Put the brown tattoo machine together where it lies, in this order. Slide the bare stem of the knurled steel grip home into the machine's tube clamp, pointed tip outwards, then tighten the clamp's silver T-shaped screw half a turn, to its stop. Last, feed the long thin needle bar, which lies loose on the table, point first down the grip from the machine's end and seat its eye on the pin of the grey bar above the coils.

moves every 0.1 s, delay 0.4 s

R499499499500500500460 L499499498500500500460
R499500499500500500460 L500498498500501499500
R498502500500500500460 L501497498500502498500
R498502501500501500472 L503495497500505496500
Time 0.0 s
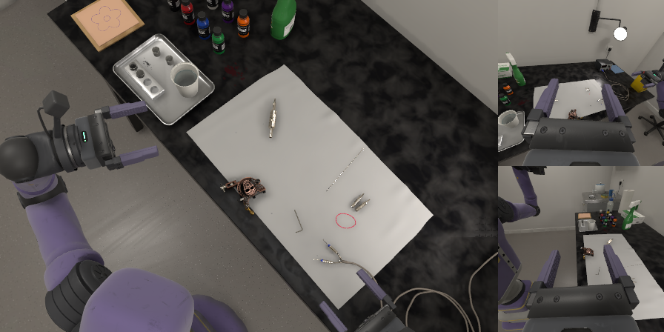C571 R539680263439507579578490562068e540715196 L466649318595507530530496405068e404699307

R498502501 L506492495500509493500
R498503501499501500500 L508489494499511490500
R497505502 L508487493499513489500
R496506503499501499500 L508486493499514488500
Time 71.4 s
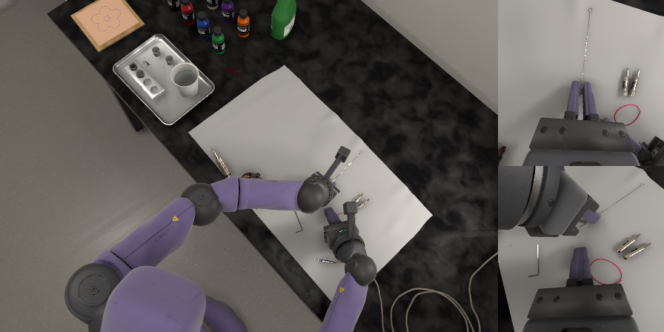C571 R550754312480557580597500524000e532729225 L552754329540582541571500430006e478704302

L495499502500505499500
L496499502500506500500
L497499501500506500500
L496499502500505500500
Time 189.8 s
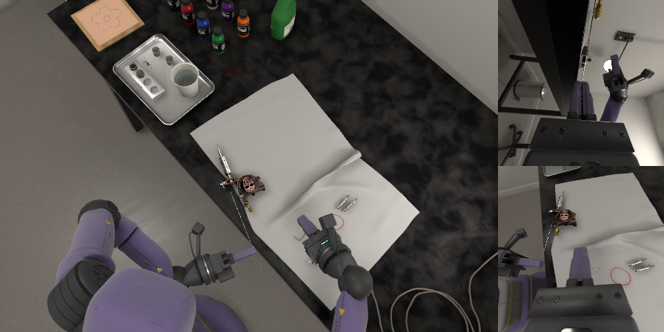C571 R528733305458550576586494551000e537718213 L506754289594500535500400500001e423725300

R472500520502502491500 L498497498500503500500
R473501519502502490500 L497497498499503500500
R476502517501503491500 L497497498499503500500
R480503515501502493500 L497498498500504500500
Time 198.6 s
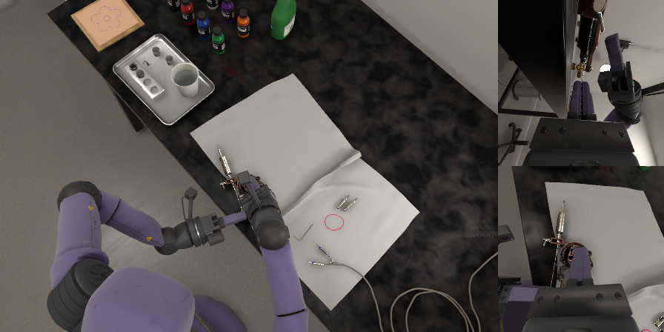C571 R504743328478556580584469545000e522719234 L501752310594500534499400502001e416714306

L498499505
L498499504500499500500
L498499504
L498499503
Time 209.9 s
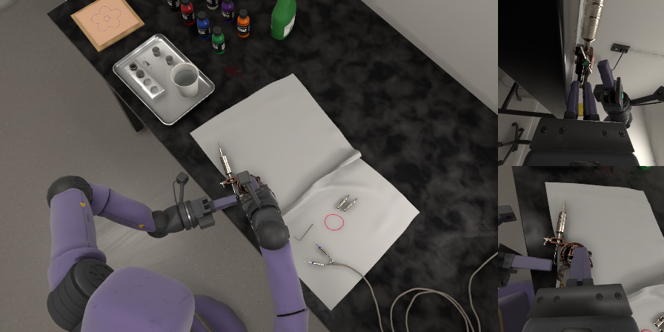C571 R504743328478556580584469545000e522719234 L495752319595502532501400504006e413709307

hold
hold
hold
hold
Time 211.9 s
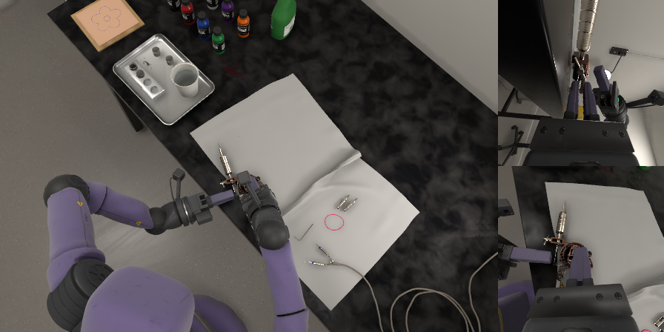C571 R504743328478556580584469545000e522719234 L494751322594502535501400503007e412708308

L501499499
L501499499
hold
hold
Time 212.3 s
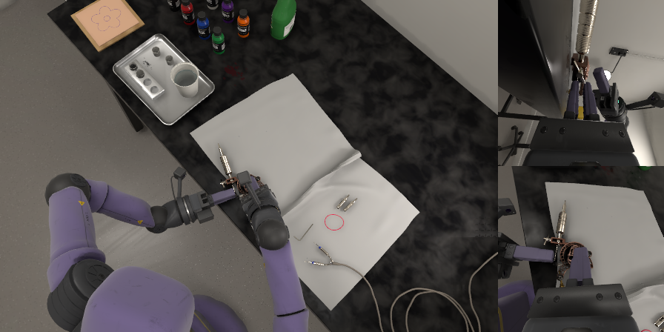C571 R504743328478556580584469545000e522719234 L494751322594502535501400503007e413708308

hold
hold
hold
L501499499
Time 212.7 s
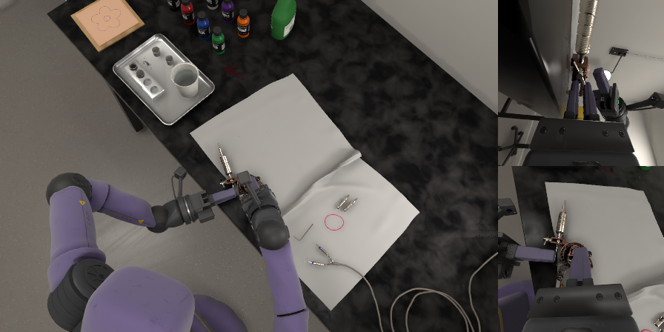C571 R504743328478556580584469545000e522719234 L494751323594502535501400503007e413708308

hold
L501499499
hold
hold
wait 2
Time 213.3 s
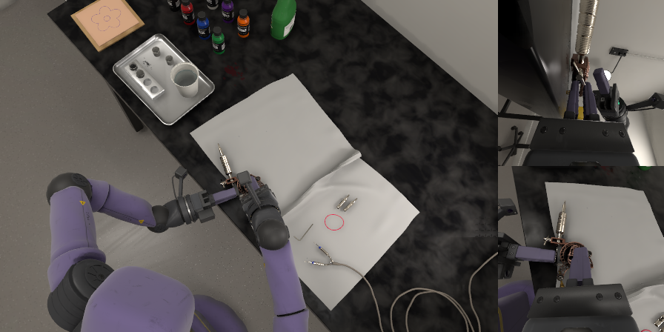C571 R504743328478556580584469545000e522719234 L495751323594502535501400503007e413708308

hold
R500500498
R500502499 L499499499
R500503499 L498499500
R499503498
R499503498
R500502498 L500499499
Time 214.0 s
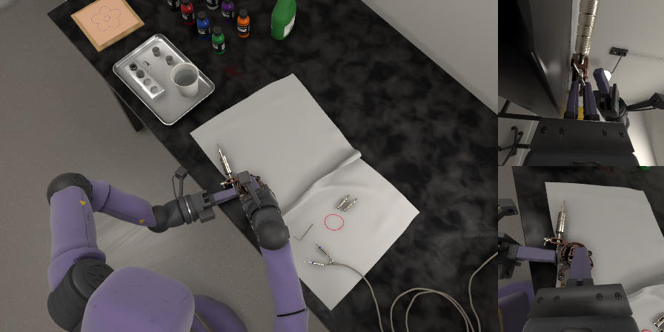C571 R504744328478556580584469545000e521719234 L495751323594502535501400503007e413708308

R500501498
R500501498 L501499499
hold
L501499499
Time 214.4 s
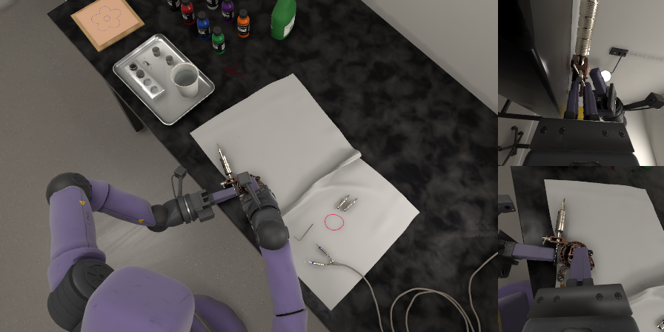C571 R504745328478556580584469545000e521719234 L494751323594502535501400503007e413708308

L501499499
L501499500
hold
L501499499
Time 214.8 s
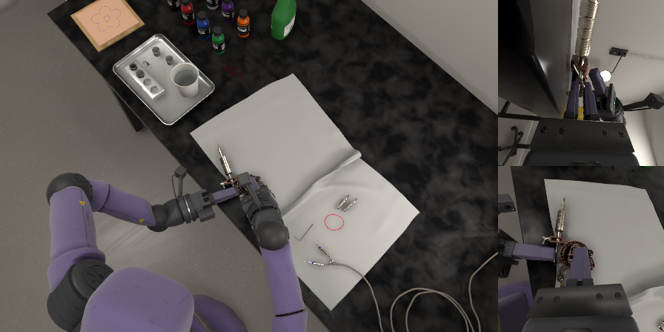C571 R504745328478556580584469545000e521719234 L495751323594502535501400503007e413708308

hold
L501499499
hold
hold
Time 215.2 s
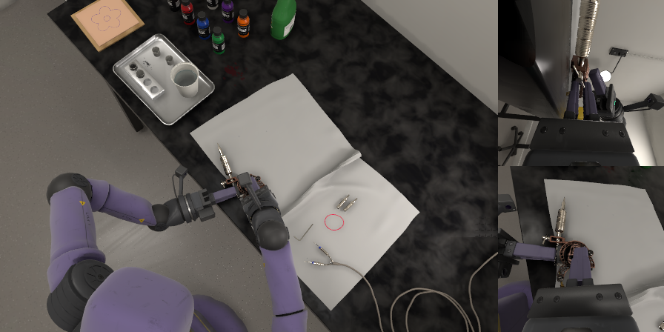C571 R504745328478556580584469545000e521719234 L495751323594502535501400503006e414708308

L501499499
hold
R499502498 L502499499
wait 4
L501499499
L500499498
L498499498
L496499497
L494499495
L494499492
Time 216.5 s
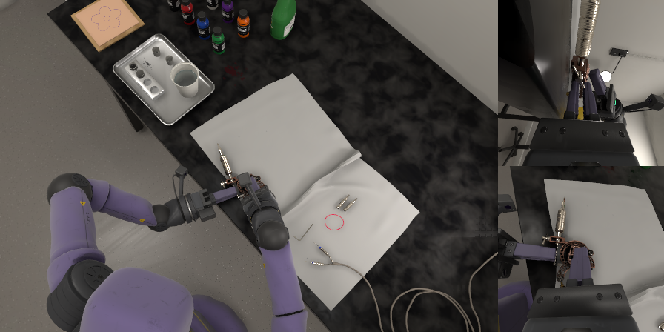C571 R504745328478556580584469545000e521720234 L495751323594502535501400503007e414708308

R500502498 L495499490
L496499489
L498499491
L499499493
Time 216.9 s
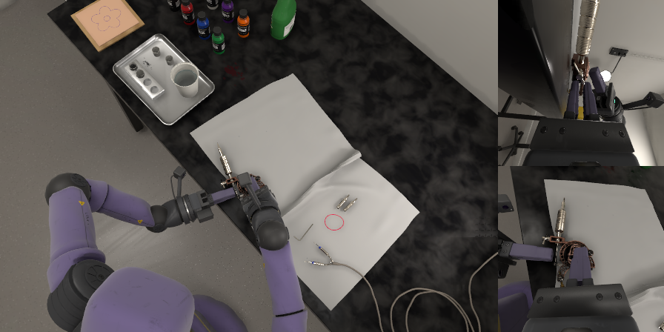C571 R504745328478556580584469545000e521720234 L493751322594502535501400503007e412707308

L500499496
hold
hold
hold
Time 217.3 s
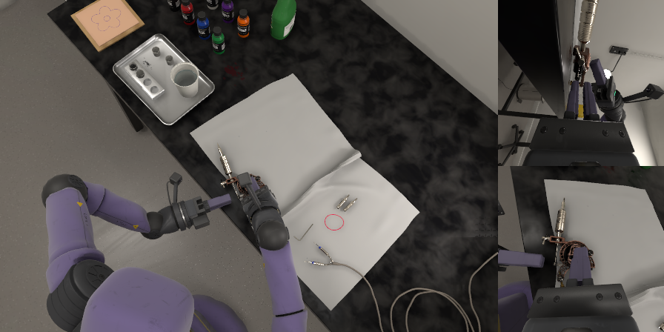C571 R504745328478556580584469545000e521720234 L492751318594502535501400503007e411708308

R500497498 L498495499
R500491497 L496490499
R501484496 L494484498
R502481495 L491479498
R502484496 L491479498
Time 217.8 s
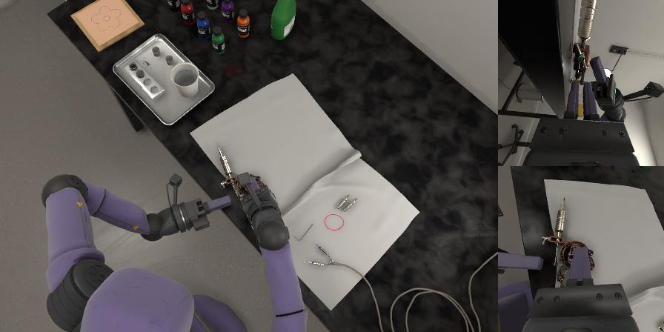C571 R504745328478556580584469545000e521719234 L492751318594502535501400503007e411707308

R501490497 L493482498
R500495498 L495488499
L497492499
hold
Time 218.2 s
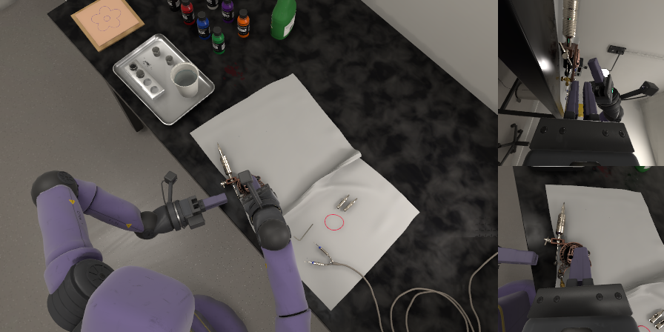C571 R505738327478557580584469545000e524718234 L488743318594502535501400503007e406700308

hold
hold
R501499497499501501514 L499499499502501501533
R503499495498503501512 L499498500504501502500
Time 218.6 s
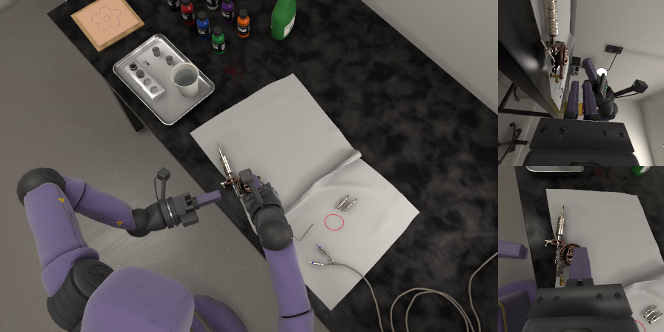C571 R505737327478556580584469545000e524717234 L486739318594502535501400503007e404697307

R505498493496507502500 L499497500507502504500
R508497490493509503500 L498496500510503507500
R511497488491511504500 L497495501513504509500
R512497487490513505500 L497495502514504510500
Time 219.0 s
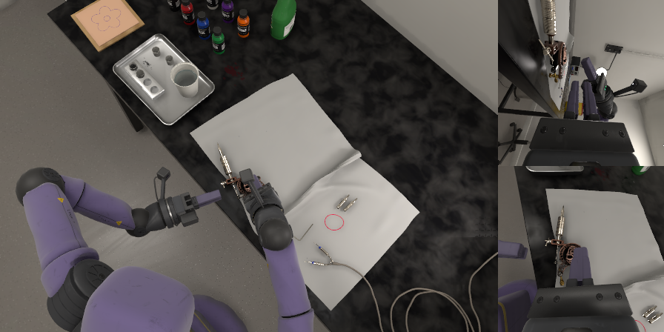C571 R505737327478557579584470545000e524717233 L486739318594502534502400501007e404697307

R512497486489514505500 L497495502515504510500
R512497486489514504500 L497495502515505510500
R512497486489514504500 L498495502515505510500
R512497486489514505500 L497495502515504509500
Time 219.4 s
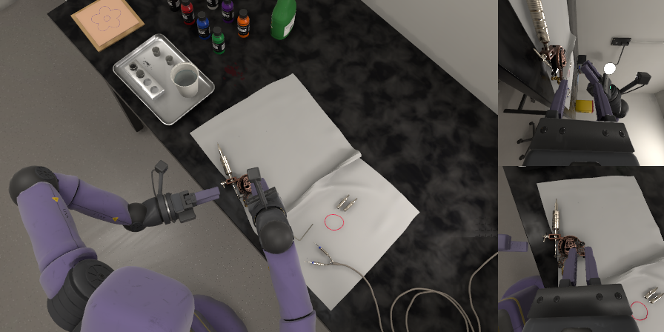C571 R510736322488567574593481532012e526717233 L485737319595509530515403482040e401692307

R512498486489514505500 L497495503515504509500
R512499487489514504500 L497495503515504510500
R512500487490514504500 L497495502515504510500
R512500487490514504500 L497495502515505510500
